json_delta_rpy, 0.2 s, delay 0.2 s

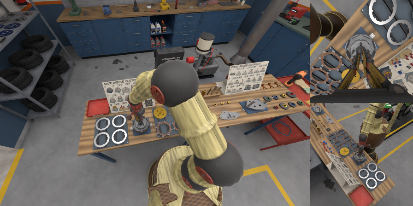R 444 219 126, 0 1 -100, 67 74 1, 8. Base. Camera 47 181 925, 55 -11 -83, -20 -98 0

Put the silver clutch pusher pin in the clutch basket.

{"arm": {"position": {"x": 0.5, "y": -0.7, "z": -3.0}, "grip": 0.00}}
